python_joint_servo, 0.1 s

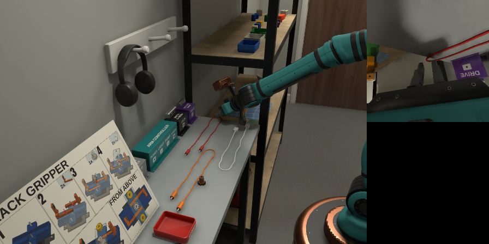R joints 4 -2 128 -70 14 80, 715 -101 20, 71 -28 -65, 37 93 0, 20. Camera 157 1160 682, 46 -76 -45, -86 -50 -3
arm.servo_j([0.078, -0.030, 2.238, -1.219, 0.241, 1.402])
arm.gripper.move(0.020)

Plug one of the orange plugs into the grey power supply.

arm.servo_j([0.070, -0.048, 2.232, -1.110, 0.237, 1.280])
